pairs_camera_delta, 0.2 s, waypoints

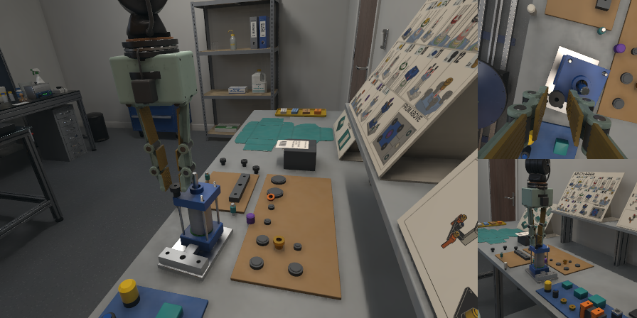R -133 39 558, 6 91 42, 98 2 -17, 31. Camera 1248, -5 -91 -42

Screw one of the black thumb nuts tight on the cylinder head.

position x=+0 y=+0 z=+0 rotation rx=-2.1 ry=-35.0 rz=-16.1
